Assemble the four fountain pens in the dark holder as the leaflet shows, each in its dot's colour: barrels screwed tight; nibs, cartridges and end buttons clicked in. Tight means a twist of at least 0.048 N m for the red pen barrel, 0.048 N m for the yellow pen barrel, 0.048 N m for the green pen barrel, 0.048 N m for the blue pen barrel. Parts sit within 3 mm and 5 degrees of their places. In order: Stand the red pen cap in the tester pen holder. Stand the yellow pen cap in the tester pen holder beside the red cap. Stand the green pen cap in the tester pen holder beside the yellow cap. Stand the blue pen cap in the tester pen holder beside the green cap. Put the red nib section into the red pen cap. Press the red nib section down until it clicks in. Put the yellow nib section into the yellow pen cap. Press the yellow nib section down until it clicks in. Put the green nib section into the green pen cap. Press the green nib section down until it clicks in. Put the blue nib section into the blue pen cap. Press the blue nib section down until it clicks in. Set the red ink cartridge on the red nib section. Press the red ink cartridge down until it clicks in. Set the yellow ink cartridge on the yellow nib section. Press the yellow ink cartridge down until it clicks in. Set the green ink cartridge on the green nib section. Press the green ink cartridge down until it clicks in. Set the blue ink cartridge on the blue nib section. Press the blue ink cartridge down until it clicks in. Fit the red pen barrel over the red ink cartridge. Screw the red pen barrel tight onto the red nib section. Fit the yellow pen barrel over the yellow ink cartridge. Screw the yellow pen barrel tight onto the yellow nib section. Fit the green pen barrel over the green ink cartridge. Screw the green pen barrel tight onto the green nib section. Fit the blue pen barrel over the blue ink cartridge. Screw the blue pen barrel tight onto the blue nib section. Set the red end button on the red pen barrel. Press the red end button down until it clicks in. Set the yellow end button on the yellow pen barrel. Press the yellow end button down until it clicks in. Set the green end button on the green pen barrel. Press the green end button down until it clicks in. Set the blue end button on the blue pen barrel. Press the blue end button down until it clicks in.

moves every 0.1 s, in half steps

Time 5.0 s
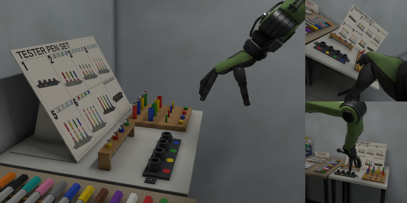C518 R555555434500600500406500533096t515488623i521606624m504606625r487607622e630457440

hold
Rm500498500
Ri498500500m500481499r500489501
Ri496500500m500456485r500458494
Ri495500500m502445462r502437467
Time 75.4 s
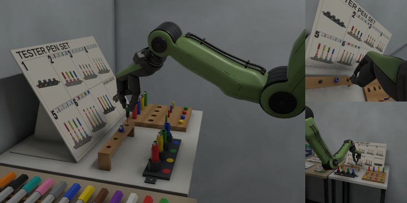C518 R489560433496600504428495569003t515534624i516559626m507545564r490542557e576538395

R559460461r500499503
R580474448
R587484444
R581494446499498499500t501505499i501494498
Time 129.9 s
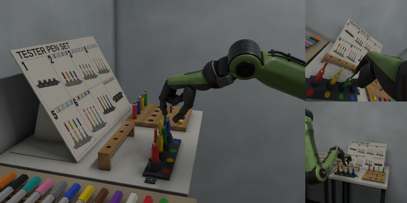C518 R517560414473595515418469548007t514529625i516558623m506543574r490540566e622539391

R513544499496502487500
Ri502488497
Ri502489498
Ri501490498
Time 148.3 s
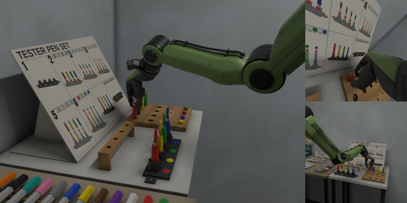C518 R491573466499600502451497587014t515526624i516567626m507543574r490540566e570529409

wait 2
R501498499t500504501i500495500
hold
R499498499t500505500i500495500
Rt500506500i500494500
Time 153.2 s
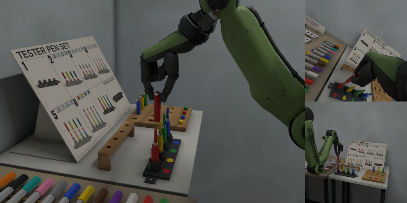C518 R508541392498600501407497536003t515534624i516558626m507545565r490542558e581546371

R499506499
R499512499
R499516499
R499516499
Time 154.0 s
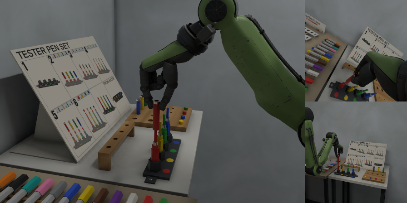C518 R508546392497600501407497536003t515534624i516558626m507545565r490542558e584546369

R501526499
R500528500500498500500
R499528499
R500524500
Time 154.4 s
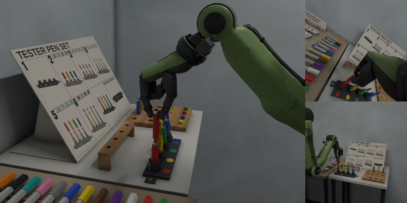C518 R508552392498600501407497536003t515534624i516558626m507545565r490542558e588547368

R500516500
R500510500
R500510500500500500500
R504510502
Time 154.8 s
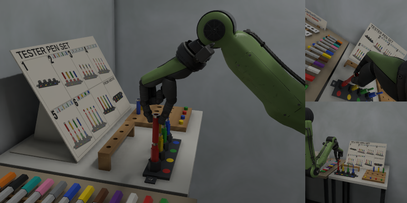C518 R508554392497600501407497536002t515534624i516558626m507545565r490542558e590547367

R506508503500502500500
hold
hold
hold
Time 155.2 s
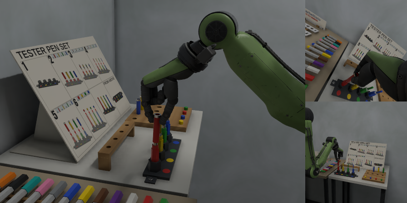C518 R508554392497600502407496536002t515534624i516558626m507545565r490542558e591547368

R496508501
R491508505
R497508508499502499500
R505508509499504499500
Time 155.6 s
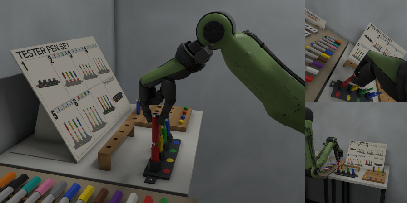C518 R507554393497600502407496537002t515534624i516558626m507545565r490542558e590547368

R513508505499504499500
R514508500
R513508493500498497500
R506504489500496500500
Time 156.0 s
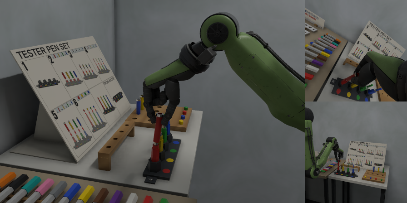C518 R510555393497600501408497538002t515534624i516558626m507545565r490542558e592547368

R498502486500494500500t502508498
R492502488500494500500
R487502495
R486500502
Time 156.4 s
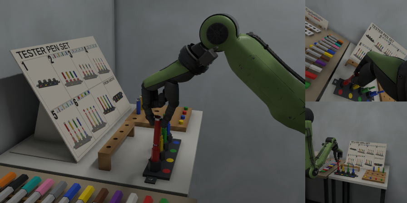C518 R508555391497600501406497535003t516534625i516558626m507545565r490542558e591547366

R488500508500502500500
R494500511500504500500
R504500507
R511498500
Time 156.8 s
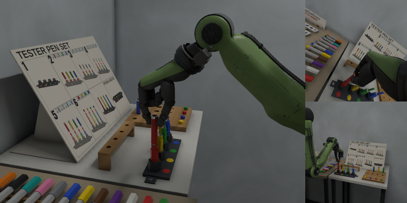C518 R507555393497600501407497536003t516534625i516558626m507545565r490542558e590547368

R510500496
hold
hold
hold
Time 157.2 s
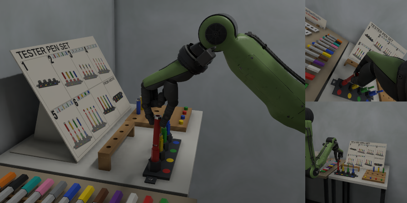C518 R508555392497600502407497536003t516534625i516558626m507545565r490542558e592547367

Rt500503499i500497499m500500501r500500501
Rt500496500i500504500m500500502r500500502
Rt499495500i501505500m500500503r500499503
Rt495497500i505503500m500500503
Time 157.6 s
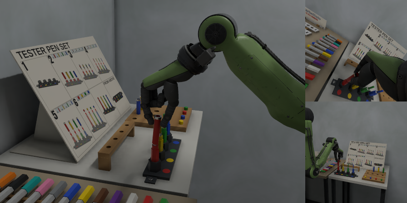C518 R508555392497600501407497536007t516531625i516561626m507545567r490542560e591547367

Rt491501500i509499500r500500502
Rt489505500i511496500m500500502r500500502
Rt492506500i507494500
Rt498507499i501494499m500500502
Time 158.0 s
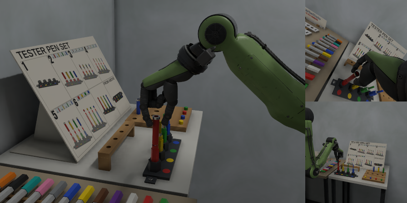C518 R508555392497600501407497536003t505533625i528559626m507545569r490541562e591547367

Rt504508499i496491498r500500501
Rt507509499i495491498
Rt508505500i497494499r500500501
Ri497495499
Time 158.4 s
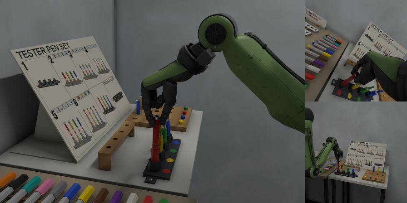C518 R508555392497600501407497536000t507538625i525554626m507545571r490541563e591547367

Ri497495498m500500501
Rt507505498i496495497
Rt508505498i496494497
Rt509506498i496494498
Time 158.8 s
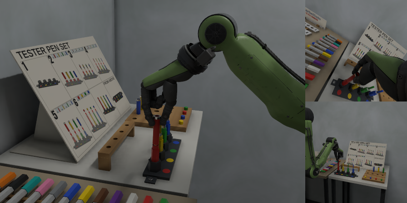C518 R508555392497600501407497536000t509536625i521556626m507545572r490541563e591547367

Rt509507498i496493498r500500501
hold
Rt506508497
Rt503498500i499501500
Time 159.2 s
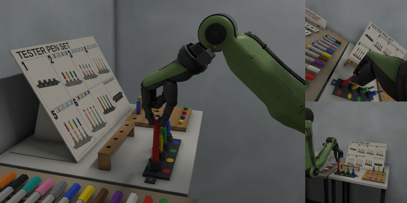C518 R508555392497600501407497536002t516535625i516558627m507545572r490541564e591547367

Rt502495500i499504500
Rt501495500i499505500
Rt497497500i502504500
Rt491500500i507501500
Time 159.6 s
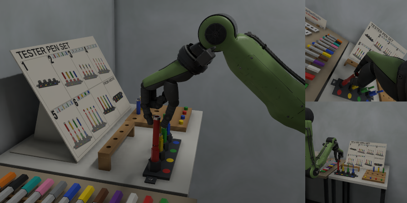C518 R508555392497600501407497536009t517530625i516562627m507545572r490541564e591547367

Rt488503500i511497500
Rt489505500i510495500
Rt496507500i504493499
Rt502508499i498492498
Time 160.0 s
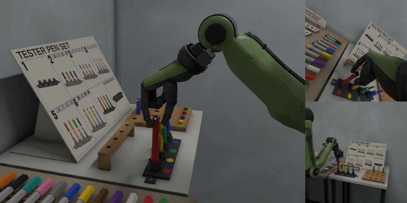C518 R508555392497600501407497536002t504534625i528558626m507545572r490541564e591547367

Rt507510499i495490498
Rt508506499i496493498
hold
Rt507504499i497495498
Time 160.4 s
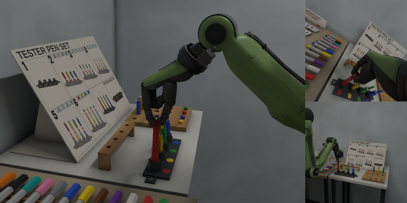C518 R508555392497600501407497536000t508537625i525554626m507545572r490541564e591547367

Rt507505499i496495498
Rt508505498i496495497
Rt508506498i496494497
Rt508507497i496493497
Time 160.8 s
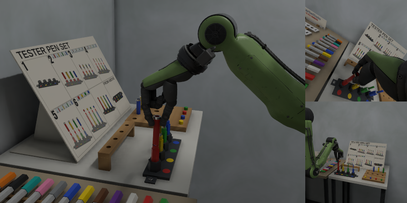C518 R508555392497600501407497536001t511535625i521557626m507545572r490541564e591547367

Ri496493498
Rt506509498
Rt503500500i499500500
Rt502497500i500502500
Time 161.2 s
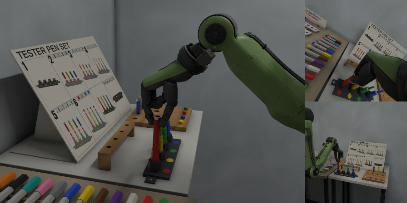C518 R508555392497600501407497536003t517534625i516559627m507545572r490541564e591547367

Rt501495500i499504500
Rt499496499i500503499
Rt494498500i505502500
Rt489502500i510498500
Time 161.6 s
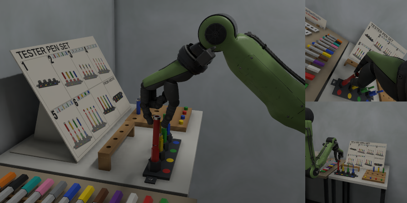C518 R508555392497600501407497536009t515529624i517562626m507545572r490541564e591547367

Rt488505500i511496500
Rt493507500i507494500
Rt500508500i501493499
Rt505509499i496491498
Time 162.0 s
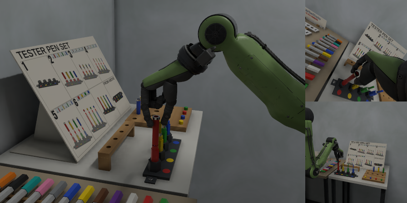C518 R508555392497600501407497536000t505536625i527556626m507545572r490541564e591547367

Rt507509499i495491498
Rt507505499i496494498
Rt507504499i497495498
Rt508504499i497495498
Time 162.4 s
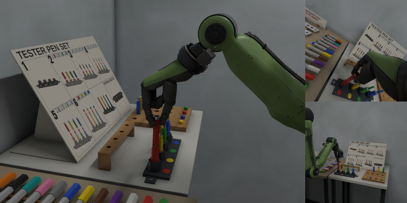C518 R508555392497600501407497536000t508537625i524555626m507545572r490541564e591547367

Rt508505498i497495497
Rt508506498i496494497
Rt508506498i496494498
Rt508507498i496493498
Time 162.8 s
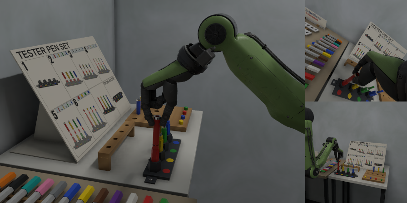C518 R508555392497600501407497536001t512535625i520557626m507545572r490541564e591547367

hold
Rt506509497
Rt502498500i499501500
Rt501495500i499504500
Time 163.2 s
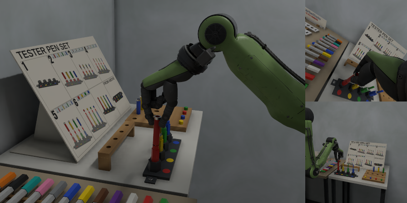C518 R508555392497600501407497536003t518534625i516559627m507545572r490541564e591547367

Rt499495500
Rt496497500i503503500
Rt490501500i508500500
Rt488504500i511497500
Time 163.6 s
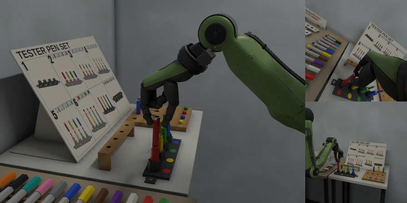C518 R508555392497600501407497536009t513529625i519562627m507545572r490541564e591547367

Rt491506499i509494499
Rt497507499i503493499
Rt503508499i497492498
Rt507509499i495491498
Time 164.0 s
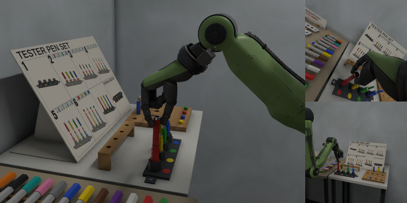C518 R508555392497600501407497536000t505537624i526555626m507545572r490541564e591547367

Rt507506500i496494499
Rt507505500
Rt507505499i497495498
Rt508505498i497494497
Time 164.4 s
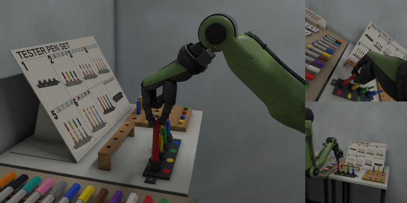C518 R508555392497600501407497536000t508537625i524555627m507545572r490541564e591547367

Ri496494497
Rt508506498i496494497
Rt508507498i496493497
Ri497492497
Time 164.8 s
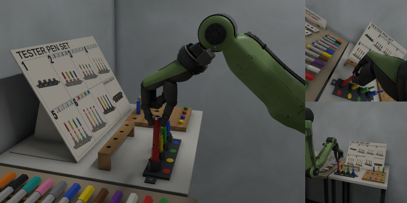C518 R508555392497600501407497536002t513535625i519558626m507545572r490541564e591547367

Rt506508497
Rt502499499i498501500
Rt502497500i499504500
Rt501496500i499505500
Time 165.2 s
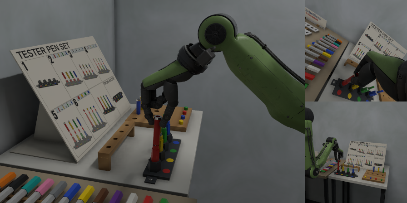C518 R508555392497600501407497536005t517532625i516560626m507545572r490541564e591547367

Rt498497500i502503500
Rt492499500i506501500
Rt488503500i510497500
Rt488505500i510495500
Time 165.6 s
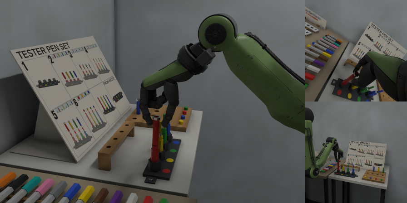C518 R508555392497600501407497536008t510530625i522562626m507545572r490541564e591547367

Rt494506500i505494500
Rt502508499i500493499
Rt507509499i496491498
Rt507508499i496491498
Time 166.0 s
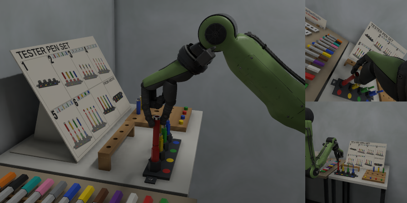C518 R508555392497600501407497536000t507538624i526554626m507545572r490541564e591547367

Rt506505499i496494498
Rt507504499
Ri496495498
Rt508505498i496495497
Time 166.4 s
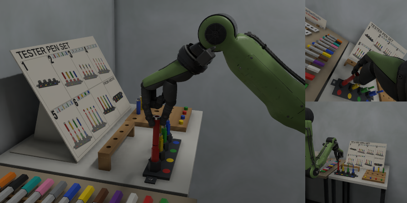C518 R508555392497600501407497536000t509536625i523555626m507545572r490541564e591547367

Rt508506498i496494497
Rt508507498i496493497
Rt508508498
Ri498492498
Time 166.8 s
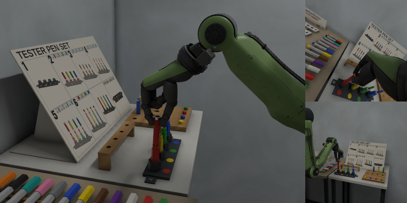C518 R508555392497600501407497536002t514534625i517558626m507545572r490541564e591547367

hold
Rt502498500i499502500
Rt501495499i499504499
Rt499495499i500504499
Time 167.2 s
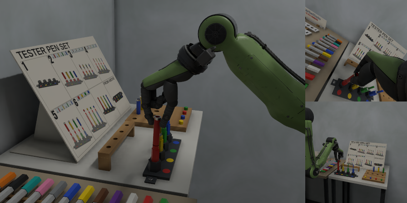C518 R508555392497600501407497536005t517532625i515560626m507545572r490541564e591547367

Rt494497500i504502500
Rt489501500i509499500
Rt488505500i511496500
Rt492507500i508495500
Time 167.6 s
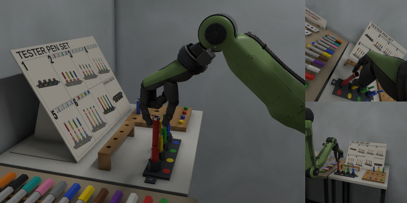C518 R508555392497600501407497536007t507531625i524560626m507545572r490541564e591547367

Rt499507500i502494500
Rt505509499i497491498
Rt507509499i495490498
Rt507505499i496494498
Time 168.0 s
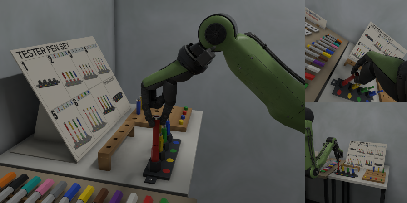C518 R508555392497600501407497536000t507538625i525554626m507545572r490541564e591547367

hold
Rt507504499i497495498
Rt507505499i496495498
Rt508506498
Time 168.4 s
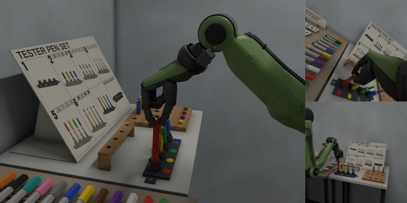C518 R508555392497600501407497536000t509536625i522556626m507545572r490541564e591547367

Rt509506498i496494497
Ri496493497
Rt507508497
hold
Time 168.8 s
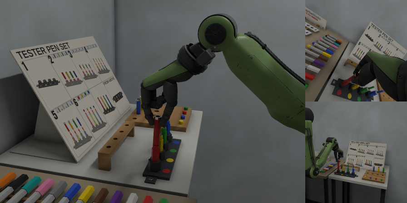C518 R508555392497600501407497536002t515534625i517557626m507545572r490541564e591547367

Rt503499500i499501500
Rt502496500i499505500
Rt501495500i499505500
Rt497496500i502503500
